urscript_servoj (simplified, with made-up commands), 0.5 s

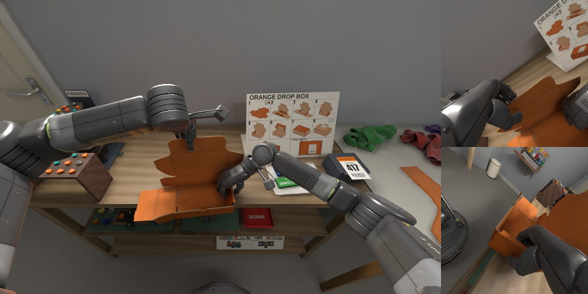R joints 54 28 -64 86 88 -68 -55, 438 -37 828, -1 3 -100, -15 99 3, 16, tips 16 36 122, 21 67 125, 4 67 125, -12 66 121, -27 67 109. L joints 89 34 -78 115 53 -95 79, 482 91 1050, 4 1 -100, -100 -7 -4, 20, tips 15 -29 124, 21 -64 125, 4 -64 125, -13 -65 122, -28 -69 110. Torso joints 312. Base. Head 0 42. Camera 90 0 1408, 72 0 -69, 0 -100 0
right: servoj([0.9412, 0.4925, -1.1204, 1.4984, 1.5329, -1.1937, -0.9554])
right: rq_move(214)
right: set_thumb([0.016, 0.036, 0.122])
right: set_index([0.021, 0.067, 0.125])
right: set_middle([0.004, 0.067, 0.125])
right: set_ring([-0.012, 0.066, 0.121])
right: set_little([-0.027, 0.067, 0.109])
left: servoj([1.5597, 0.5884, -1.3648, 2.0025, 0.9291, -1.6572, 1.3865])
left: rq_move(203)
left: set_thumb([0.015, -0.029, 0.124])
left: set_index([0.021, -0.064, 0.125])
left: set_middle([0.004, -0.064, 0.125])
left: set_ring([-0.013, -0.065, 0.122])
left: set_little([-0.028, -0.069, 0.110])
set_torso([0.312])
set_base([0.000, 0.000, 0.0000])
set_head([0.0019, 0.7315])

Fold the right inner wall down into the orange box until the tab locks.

right: servoj([0.9528, 0.5099, -1.1314, 1.5017, 1.5681, -1.1796, -0.9722])
right: rq_move(254)
right: set_thumb([0.019, 0.067, 0.107])
right: set_index([0.021, 0.045, 0.117])
right: set_middle([0.004, 0.055, 0.121])
right: set_ring([-0.012, 0.060, 0.119])
right: set_little([-0.027, 0.065, 0.109])
left: servoj([1.5611, 0.5883, -1.3639, 2.0029, 0.9303, -1.6585, 1.3864])
left: set_little([-0.028, -0.067, 0.110])
